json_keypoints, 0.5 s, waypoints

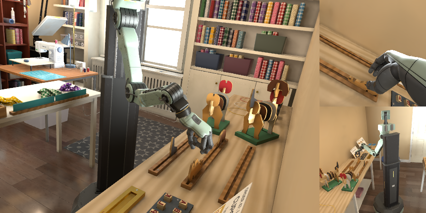R 609 334 155, -16 12 -98, 58 81 0, 26, tips 19 34 149, 31 79 150, 9 79 150, -13 49 80. Base. Camera 1537 -10 632, -94 16 -31, 13 99 11
{"arm": {"points": [628.7, 319.8, 272.2, 595.7, 315.5, 154.6, 622.5, 352.7, 154.7], "thumb": [19.1, 33.6, 148.6], "index": [31.1, 78.7, 150.4], "middle": [8.6, 78.5, 150.1], "ring": [-13.4, 48.6, 79.9]}, "base": [0.0, 0.0, 0.000]}

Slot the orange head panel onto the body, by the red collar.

{"arm": {"points": [640.6, 313.6, 253.7, 606.8, 310.2, 136.3, 635.0, 347.1, 136.3], "thumb": [19.1, 33.7, 148.6], "middle": [8.6, 78.6, 150.1], "ring": [-13.4, 48.5, 79.5]}, "base": [0.1, 0.0, 0.000]}
